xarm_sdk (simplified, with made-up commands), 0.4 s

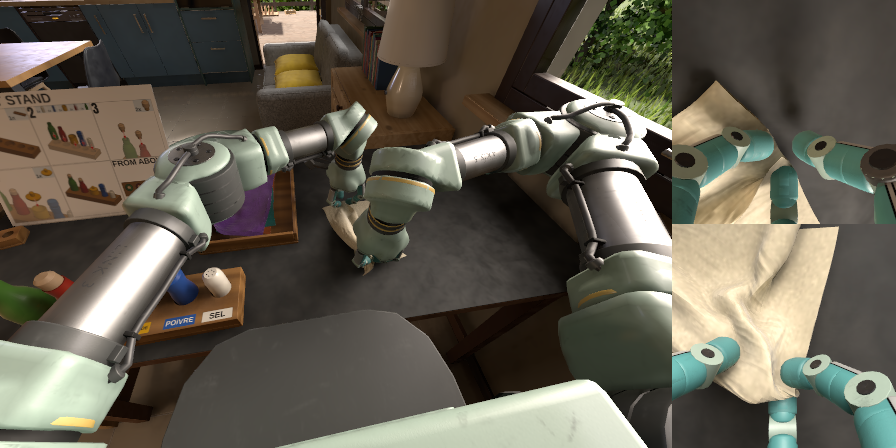R 370 -135 59, 21 -1 -98, -98 0 -21, 21, tips 0 -39 147, 8 2 145, -8 3 146. L 593 -120 18, 23 2 -97, 97 11 23, 16, tips 0 15 147, 14 -8 146, -14 -8 146. Base. Head -10 48. Camera 104 -16 478, 65 -11 -75, -17 -98 0
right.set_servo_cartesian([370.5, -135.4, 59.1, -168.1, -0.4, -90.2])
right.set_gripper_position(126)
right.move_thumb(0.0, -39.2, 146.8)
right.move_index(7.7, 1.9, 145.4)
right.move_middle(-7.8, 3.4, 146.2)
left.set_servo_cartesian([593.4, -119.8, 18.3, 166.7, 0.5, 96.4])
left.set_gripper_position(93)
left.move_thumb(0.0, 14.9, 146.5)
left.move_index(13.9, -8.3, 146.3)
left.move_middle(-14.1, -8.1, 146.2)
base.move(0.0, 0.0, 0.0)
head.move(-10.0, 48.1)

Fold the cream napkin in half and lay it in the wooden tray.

right.set_servo_cartesian([370.4, -135.3, 59.1, -168.1, -0.4, -90.2])
right.set_gripper_position(37)
right.move_thumb(0.0, -39.3, 146.8)
right.move_index(4.4, 2.3, 144.4)
right.move_middle(-3.7, 2.1, 144.3)
left.set_servo_cartesian([591.5, -121.4, 18.8, 166.7, 0.5, 96.4])
left.set_gripper_position(80)
left.move_thumb(0.0, 14.4, 146.9)
left.move_index(13.1, -7.4, 146.7)
left.move_middle(-12.4, -7.2, 146.5)
base.move(0.1, 0.1, 0.0)
head.move(-10.1, 48.1)
